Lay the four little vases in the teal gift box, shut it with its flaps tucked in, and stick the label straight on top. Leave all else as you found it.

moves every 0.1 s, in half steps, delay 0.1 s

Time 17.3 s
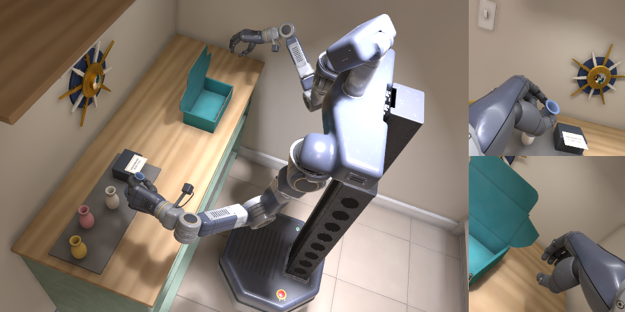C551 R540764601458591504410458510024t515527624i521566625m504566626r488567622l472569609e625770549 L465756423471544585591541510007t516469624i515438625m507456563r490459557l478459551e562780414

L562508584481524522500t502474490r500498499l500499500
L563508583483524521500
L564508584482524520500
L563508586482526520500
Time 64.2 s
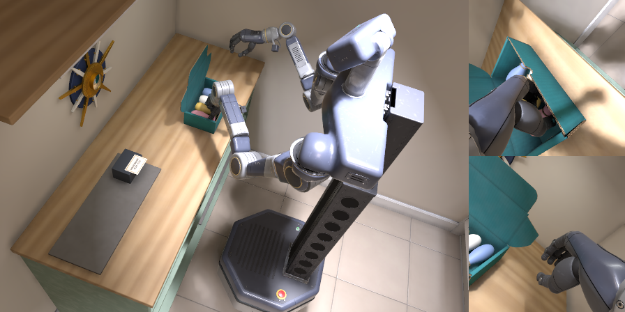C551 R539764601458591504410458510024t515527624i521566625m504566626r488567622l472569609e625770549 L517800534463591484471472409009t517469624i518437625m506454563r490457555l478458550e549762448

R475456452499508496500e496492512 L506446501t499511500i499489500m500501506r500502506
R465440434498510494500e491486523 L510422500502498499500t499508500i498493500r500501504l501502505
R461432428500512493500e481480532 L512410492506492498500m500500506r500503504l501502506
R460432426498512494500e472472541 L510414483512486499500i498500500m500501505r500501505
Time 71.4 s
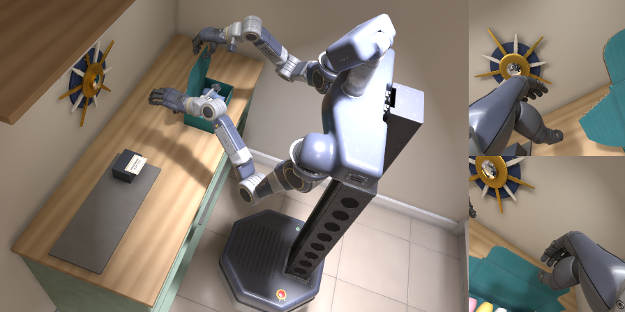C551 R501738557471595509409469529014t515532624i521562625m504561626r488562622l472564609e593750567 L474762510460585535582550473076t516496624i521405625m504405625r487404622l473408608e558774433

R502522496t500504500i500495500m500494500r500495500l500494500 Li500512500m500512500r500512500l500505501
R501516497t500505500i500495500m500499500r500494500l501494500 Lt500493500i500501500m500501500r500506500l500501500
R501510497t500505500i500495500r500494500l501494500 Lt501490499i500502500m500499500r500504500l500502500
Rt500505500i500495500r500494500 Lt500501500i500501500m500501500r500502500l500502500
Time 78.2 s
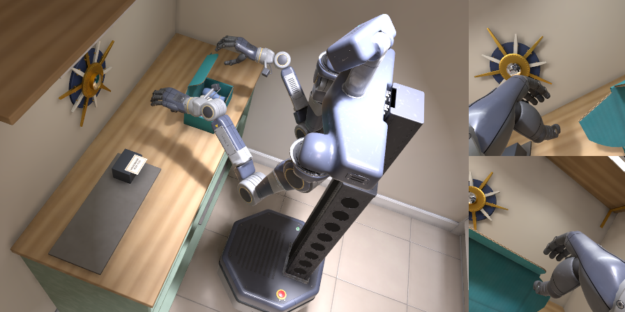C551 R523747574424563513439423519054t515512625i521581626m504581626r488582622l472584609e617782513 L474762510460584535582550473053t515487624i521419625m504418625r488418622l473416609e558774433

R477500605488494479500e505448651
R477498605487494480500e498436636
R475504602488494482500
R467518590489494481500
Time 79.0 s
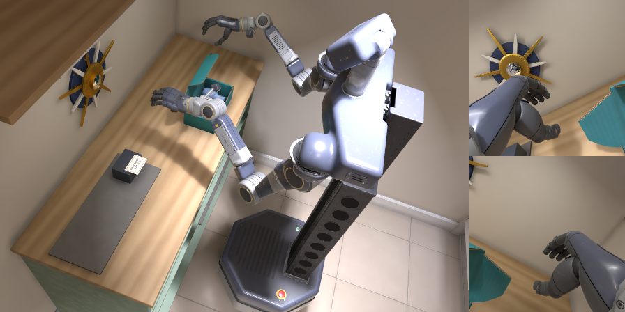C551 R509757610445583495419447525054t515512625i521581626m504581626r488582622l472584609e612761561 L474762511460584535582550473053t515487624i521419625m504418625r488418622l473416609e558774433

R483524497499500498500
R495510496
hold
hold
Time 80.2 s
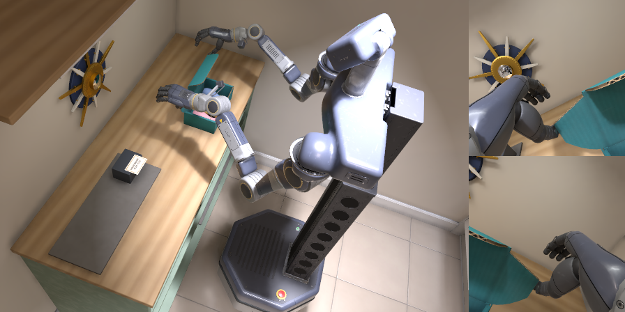C551 R504765601446584495418449525054t514512625i521581626m504581626r488582622l472584609e611765557 L478765519459584535582551473053t514487624i521419625m504418625r488418622l473416609e559774436

R523500477t502500500 L530500501
R523500477 L533500502
R522500475t506500500 L534500504t506501501
R521500474t508500500 L535500505t508502501
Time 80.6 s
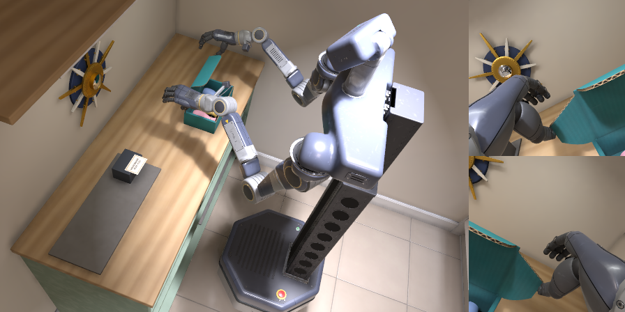C551 R509765597446584495418448525054t509512624i521581626m504581626r488582622l472584609e613768553 L484765519459584535582551473053t509487624i521419625m504418625r488418622l473416609e562775435

R519500470t509500500 L534500508t509501501
R518502469t510500500 L531500510t510500501
R515502468 L528502513t508500500
R511502471499498498500t507501500 L526502514502500499500t506499500
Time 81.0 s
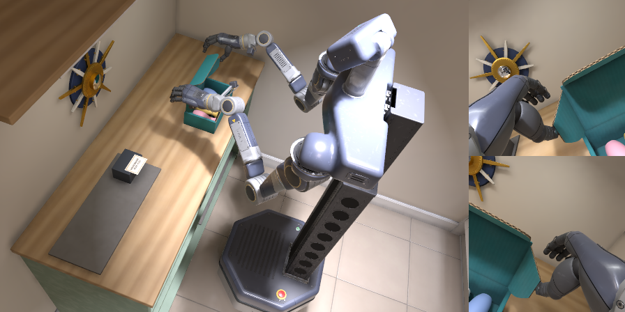C551 R513765592446584495418448525054t515512624i521581626m504581626r488582622l472584609e616771548 L491765521459584535582551473055t515489625i521419625m504418625r488418622l473416609e564775434

R508502468499492498500 L523502516502506499500
R506500469500486500500t503500501 L521502517500514500500
R503500469500482500500t501500501 L520502518500518500500t501500500
R503500469500480500500 L518500519500520500500
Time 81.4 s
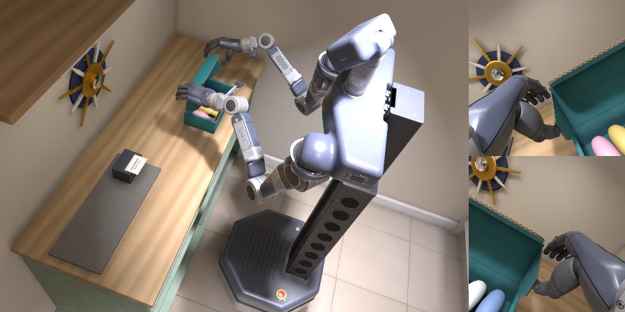C551 R515766586447584491416449518054t518512624i521581626m504581626r488582622l472584609e617772546 L495766525462584538580551467054t518487625i521419625m504418625r488418622l473416609e565776434

R501500470498478501500t500501500 L518500519501522502500t501500500
R501500473498478501500 L516498520501522502500t501500500
R500498478500482500500t500500499 L513498515502516499500t500501500
R499498484500488500500 L508498509502510499500t500501500
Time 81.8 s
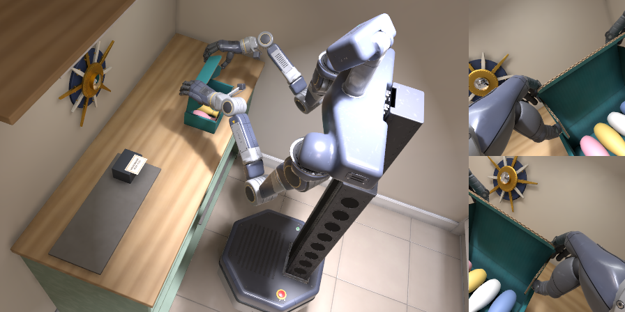C551 R515766580449584482414449505053t517513625i521581626m504581626r488582622l472584609e617772547 L499767530468584544573551455054t517488625i521419625m504418625r488418622l473416609e564776433

Rt501500500i500500499
Rt501500500 L502498499500502500500t501500500
R502498496t501500501
hold
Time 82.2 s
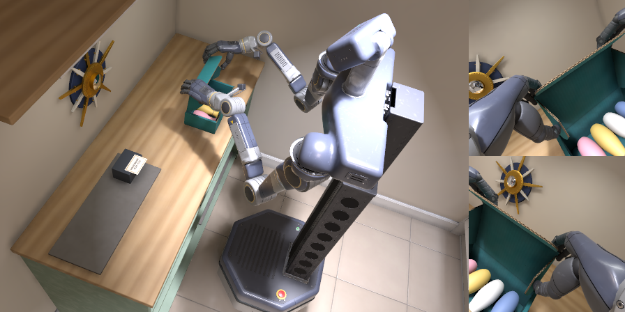C551 R515766579450584480414449501054t515512624i521581625m504581626r488582622l472584609e616771548 L500766531470584545571551452054t515488624i521419625m504418625r488418622l473416609e563776433

Rt501505500i500496500m500496499r500496500l500496500 Lt501496500i500504500m500504500r500504500l500503500
R505502497500498500500i500498500m500498499r500495500l500495500 L505502497501502502500t500495500i500505500m500505500r500505500l500504500
R508506494501496502500t501514498i500493500m500496499r500494500l500494500 L509506496501504502500r500505500
R514510493501492504500t502523496i500488499m500495499r500496500e509504496 L515510494503508501500i500501500m500499500r500505500l500505500
R520514491499490506500t503527494i500486498m500494499 L520514491504512502500t501493500i500503500m500499500
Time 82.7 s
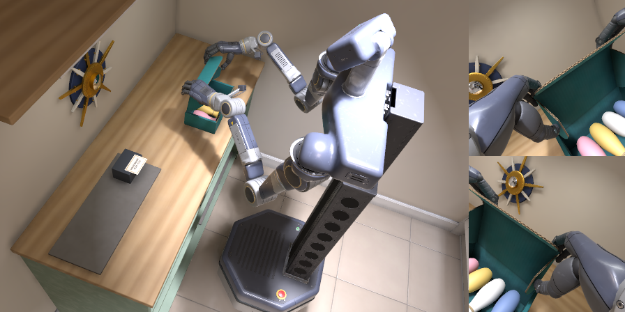C551 R516767578450584479414448500048t515516624i521580625m504578625r488578622l472579609e617771548 L500767531470584546570552451049t514486624i521422626m504423625r488422622l473420610e563776432

R522516490499486506500t502518495i500489498 L522516490503514505500t502489498i500504499m500500499
R521520488499484506500t501507499i500488499m500494500r500493500l500493500 L520518491504514507500t502488498i500507499m500504499r500498500l500498500
R519522489499484506500t500497502i500491500r500492500l500492500 L520520494504516507500t502489498i500507499m500505499r500504500l500504500
R518524490500482507500t500493503i500493500m500498501 L518522495503516505500t501493499m500504500
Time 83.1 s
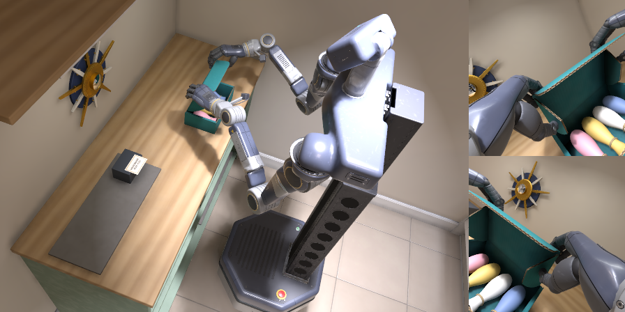C551 R520770577448581474417444492023t515535621i521574625m504572624r488574622l472576609e618772546 L505771530473582551563555446041t514479623i521424625m504423625r488425622l473423610e566779426

R516528492500482507500t500493502i500496500 L517524496505516504500t501497500r500506500l500506500
R513530491499482506500t500494501i500498500m500502501 L515526497505518504500t501499501i500502500
R512530492499482506500i500499500 L514528495503518505500t501500501r500502500l500502500
R511528495499484506500t501497501i500501500 L510528493506514506500t501500500
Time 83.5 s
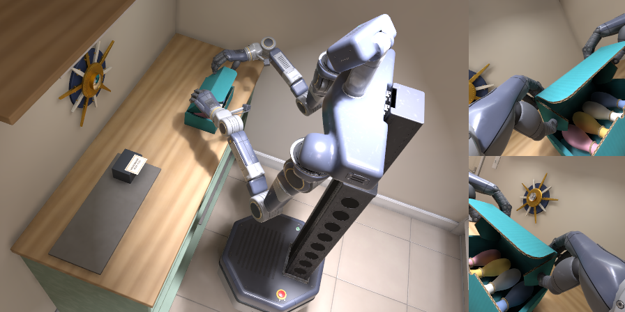C551 R523775575447578466422440482029t514527623i521571625m504570625r488568622l472569609e618773545 L509776529477579557554559440035t514477624i521428625m504427624r488430622l472428610e569781420

R508524504496492505500t502498501m500501500 L502524489508506502500t500501500i500500501
R506520513493502504500t502498501 L496520483511498498500
R505514511492504503500 L496516483511494498500t500501500i500501500m500499501
R504510507494504502500t501499500 L498510487507494500500
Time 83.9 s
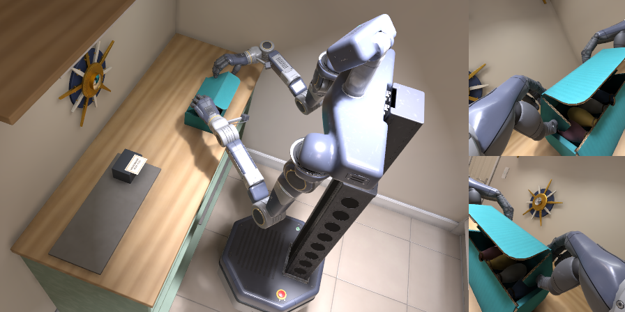C551 R525780576446575461426436480034t514523624i521574625m504571625r488568622l472569609e617772546 L509781527479575563550564441037t514479624i521426626m504427624r488431622l472429610e571782416

L500506493504498499500t501501500
L501502497
Li500501500
Rt500499500
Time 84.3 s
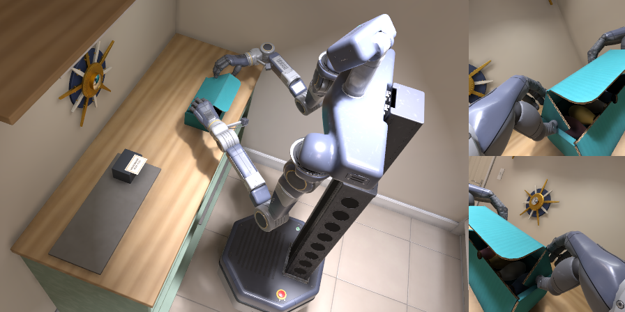C551 R525782577445573459426435483035t515522624i521574625m504571625r488568622l472569609e617773546 L509782526478573565551566445039t514480624i521426626m504426625r488431622l472429610e573782414

Ri500499500m500501500
R501492502t500495500i500503500m500505500r500505501l500504501
R503482505t501488500i500510500m500512500r500514501l500513501 L502500499
R507462510501502497500t501484500i500514500m500516500r500517500l500520500 L502502499
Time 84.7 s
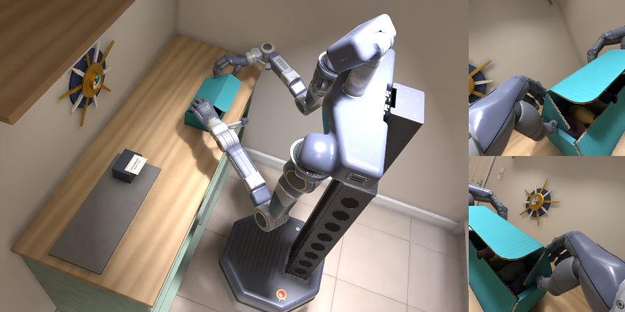C551 R525781578445573460426435483037t514521624i521574626m504573625r488568622l472570610e617772546 L509782526478573565551565444039t514480624i521425626m504426625r488431622l472429610e573782414

R510444515503506493500t500487500i500512500m500513500r500514500l501515499e512484521
R515428512504512485500r500510499e520484523 L502504499
R517422503507518478500t500497500l501503499e521484520 L502506499
R511434488509520474500l500502499
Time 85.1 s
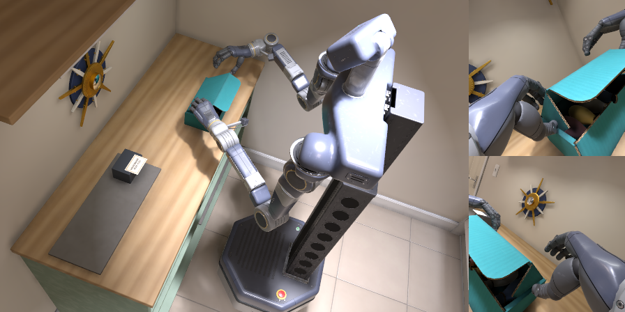C551 R527770581448577463421440485068t515505624i521589626m504589625r488586622l472590609e620770550 L509782526477572565551566445039t514480624i521425626m504426625r488431622l472429610e573782414

R506454469508520473500
R501472458508522473500
R499482452508522473500
R500488450506522474500
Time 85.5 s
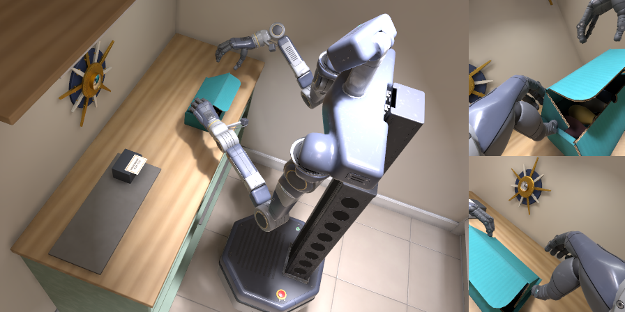C551 R529760576460589477409458495070t515504624i521589626m504589625r488589622l473588609e623768552 L509782526477572565551566445039t514479624i521425626m504426625r488431622l472429610e573782414

R499490448509520474500
R496494445509520474500
R492500442508522473500e482482527
R489508440508522473500e471478532
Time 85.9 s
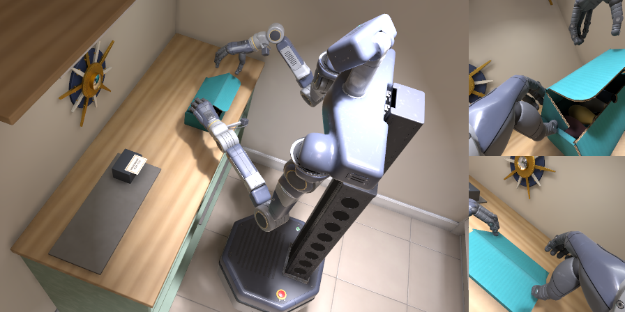C551 R529758565476596488403477509070t515504624i521589626m504589625r488589622l473588609e622766554 L509782526477572565551566445039t514479624i521425626m504426625r488431622l472429610e573782414

R486514437506520474500e458478531
R483520439506520477500
R482522445508518480500
R487518456506512484500
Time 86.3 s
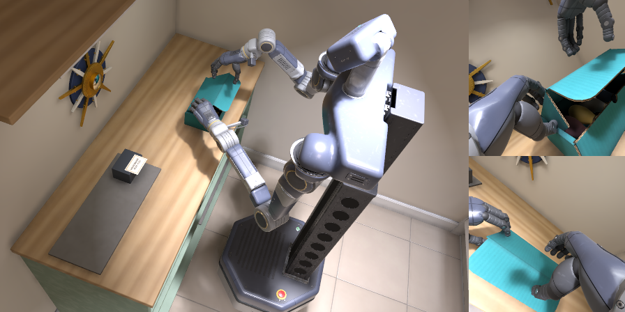C551 R527762552495600496403496524070t515504624i521589626m504589625r488589622l473588609e613762560 L509783526477572565551566445039t514479624i521424626m504426625r488431622l472429610e573782414

R493512471503508491500
R498506487
hold
hold
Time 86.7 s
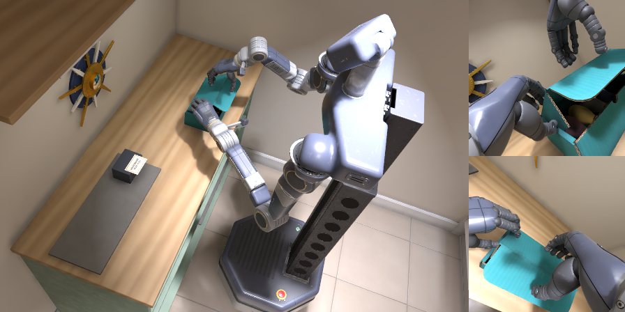C551 R525765546503600500405503530070t515504624i521589626m504589625r488589622l473588609e606761561 L509783526478572565551566445039t514479624i521424626m504426625r488431622l472429610e573782414

hold
R504518495499500498500t500504500i500497500m500496500r500496500l499499500 L501504502
R508536494500500500500t500512500i500489500m500488500r500488500l499491500 L499504503t501503501i500501500m500499500r500498500l500498500
R508538497503500508500t500512500i500489500m500488500r500488500 Lt501505501i500499500m500497500r500493500l500493500
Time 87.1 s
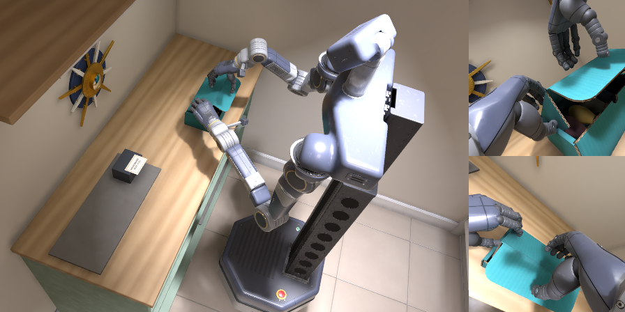C551 R526768546503600499405503530066t515506624i521588626m504587625r488587622l473586610e607762560 L509783526477572565551566445039t514479624i521425626m504426625r488431622l472429610e573782414

R505530497505500514500t500511500i500489500m500490500r500490500 Lt500506501i500497500m500496500r500490500l500490500
R503522498507500522500i500498500m500499500l500498499e552536448 Li500497500m500496500
R502518499509500528500t500506500i500499500m500500499 Lt500508501m500498500
R502514499510500529500t501505499 L500504500t501509501
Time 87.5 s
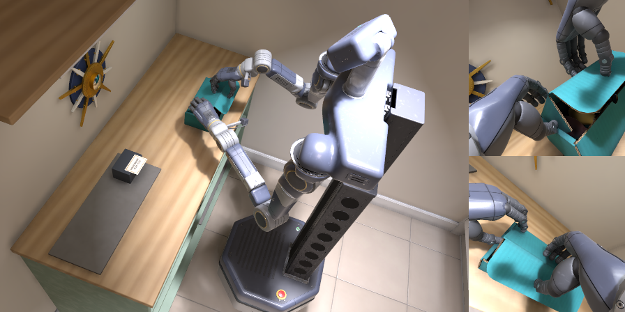C551 R526774546490599503405489530046t515516625i521577626m504577625r488575622l473578609e617769551 L509782526478573565551566445043t514480624i521422626m504422626r488422622l472419610e573782414

R500512500510500529500t500507499i500496499m500497500r500496500l500496500e553538404
R496508501509500528500m500496500l500496500e557518430 Lt501510500
R496506501509500528500i500496499e570484493 Lt501511500
R498508501509500528500t501505499i500499500e581448556 Lt501512500
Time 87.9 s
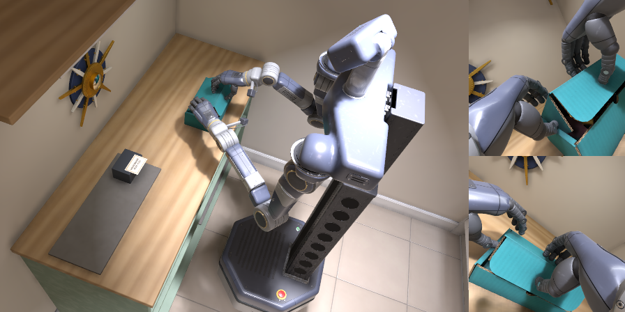C551 R525775546469594510410467529040t515519624i521574625m504575625r488572622l473574609e629777533 L509782526477572565551566445044t515481624i521422626m504421626r488421622l472419610e573782414

R501510502507500524500l500499500e574432581 Lt501512500
R500510500505498518500t500499501i500501501m500501501r500504500l500503500e547444562 Lt501513501
R499506498502498511500e524468532
R499504498501500504500r500503500 Lt501514501
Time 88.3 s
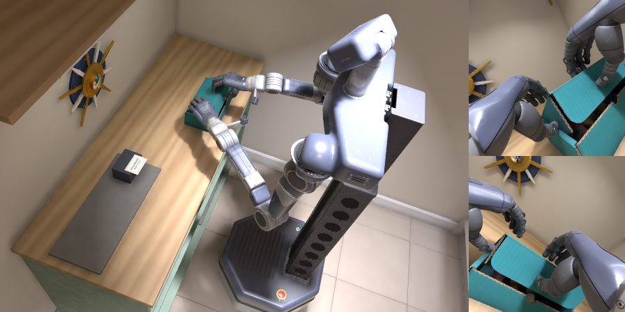C551 R524776546454588515416452526039t515520624i521574625m504574625r488573622l472575609e644765545 L508782526477572565551566445045t515482624i521422626m504421626r488421622l472419610e572782414

Rt500499501 Lt501514500
Lt501514500
R502500499t501501500 L502500499500500500500t501515500
hold
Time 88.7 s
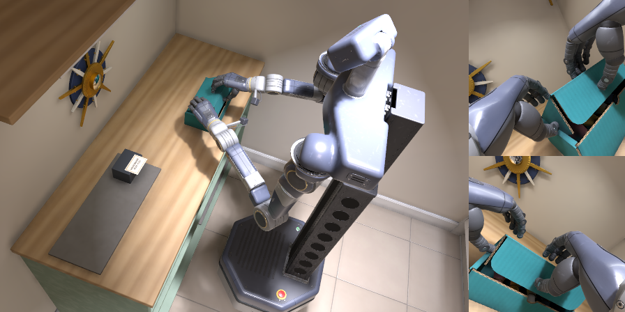C551 R524776546453587515417451526042t514517625i521574626m504575625r488575622l472576609e645764546 L508782526477572565551566445047t515483624i521422626m504421626r488421622l472419610e572782414

R500500500 Lt501514500
Rt501503500
hold
R500502500499500496500t501504499 L503506498
R499506503494500485500t502504499e471480546 L505514497499500498500t500511500
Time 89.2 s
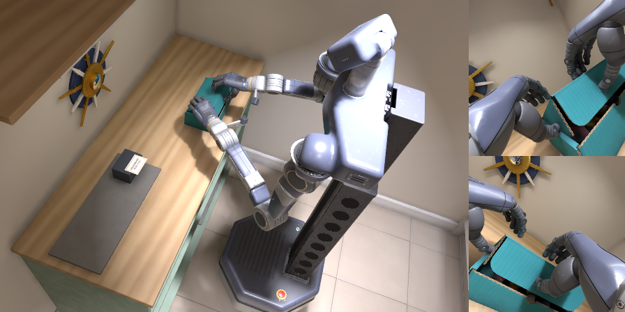C551 R524776546453587515417451526042t514517625i521574626m504575625r488575622l472576609e645764546 L508781526477572566551566445050t515486624i521422626m504421626r488421622l472419610e572782414

R495506503494500480500e462470562 L505518497
R495506503501500497500
R497506502505502514500t501503500e523500487 L504516499
R498506501504502517500
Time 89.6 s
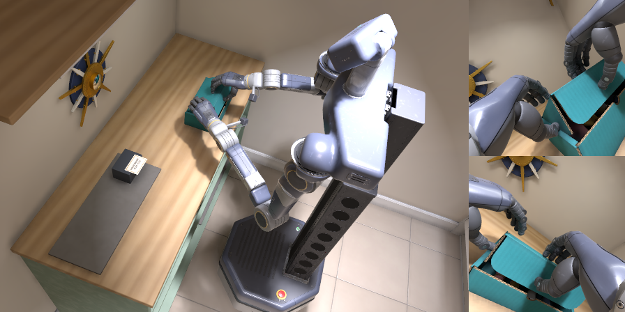C551 R524777546460591513413458527041t515518624i521574626m504575625r488575622l472576609e641760553 L508782526477572566551566445048t516484624i521422626m504421626r488421622l472419610e573781414

R498506501503500512500e518498490
R500510500503500508500
R501512502503500508500e517496493 Lt500515500
R504516502503502512500e518482509 Lt500516500
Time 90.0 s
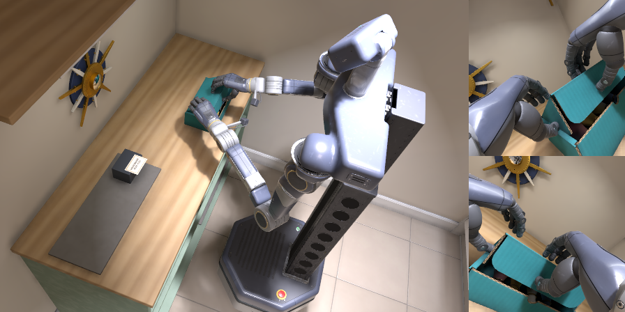C551 R524777546452586515418449526040t515520624i521574626m504575625r488575622l472576609e645760551 L509782526477572566551566445047t515483624i521422626m504421626r488421622l472419610e573782414

R504518499505500514500e517468522
R504518499505500514500e513470523 Lt500517500
R504516499503500512500e508480516
R502512499503500508500t500501501e504490509 Lt500517500
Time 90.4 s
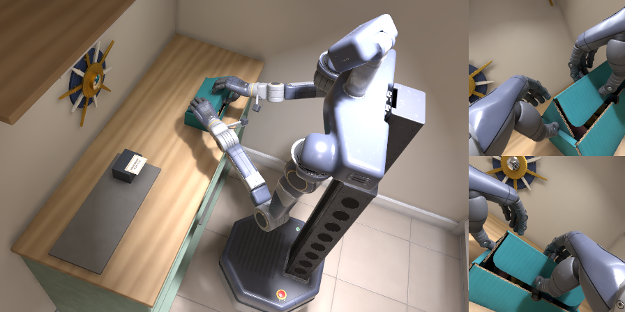C551 R525780546444581518423441525039t516520624i521574626m504575626r488575622l472576609e649755554 L509782526477572566551566445047t515483624i521422626m504421626r488421622l472419610e573782414

R500508500502500503500e501494504 Lt500518500
Rm500499500e499496503
R498506501t500501500
R498506501500500500500 Lt500518500
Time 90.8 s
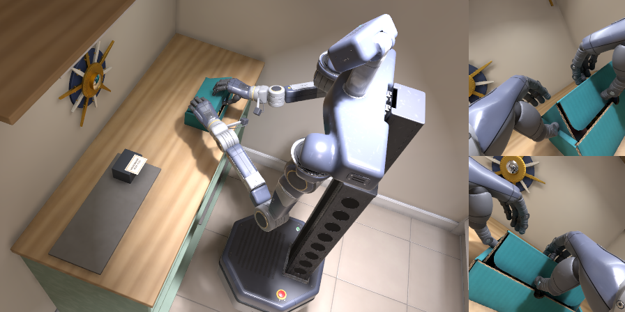C551 R525781546440578519426437523040t515520625i521575626m504575626r488575622l472576609e650753555 L509782526477572566551566445047t515484624i521422626m504421626r488421622l472419610e573782414

R498504501
Rt500496499i500504499m500504499r500504500l500504500 Lt500519500
R498502501498500494500t500495499e486484526
R499502503497500488500t500495500e474464551
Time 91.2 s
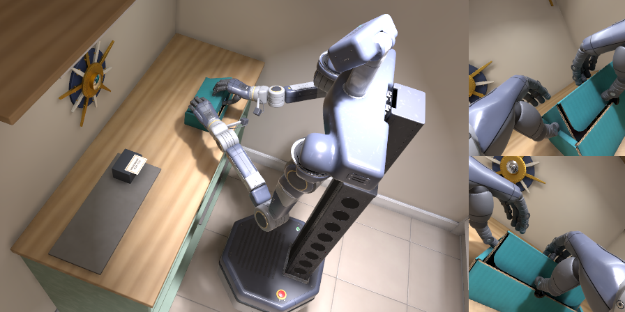C551 R525781546440578519426437523041t515519625i521575625m504575625r488576622l472577609e650753555 L509782526477572566551566445047t515484624i521422626m504421626r488421622l472419610e573782414

R502500503494500480500i500501500m500501500
R503498501491502472500l500501500 Lt500520499
R502498499491500470500
R503500498490500468500t500501500i500499501
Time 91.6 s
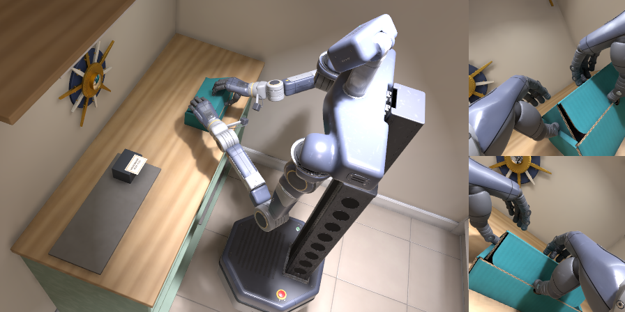C551 R526781546452587515417450527050t515514624i521579625m504580625r488579622l472580609e642743568 L509781526477572566551566445048t515484625i521422626m504421626r488421622l472419610e573782414

R504504499490500468500m500498501
R504510499491500470500i500498501
R503518498493500471500i500498500m500496500
R503522498492500474500m500496500
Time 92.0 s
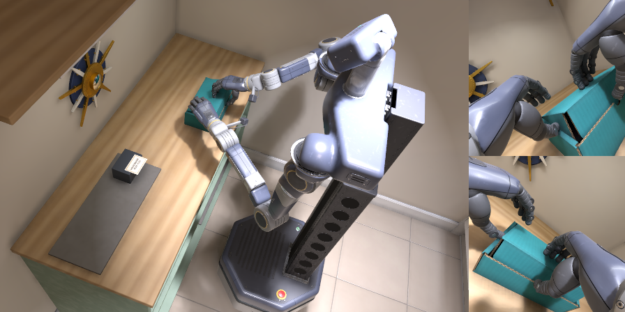C551 R527782545474596508408472529050t515515624i521579626m504580626r488579622l472581609e629729578 L508781526477572566551566445048t515484625i521422626m504421626r488421622l472419610e573782414

R502524499494500485500 Lt500520499
R502524499497500492500e485496503 Lt500519498
R503518498i500501500m500497500
R502512499
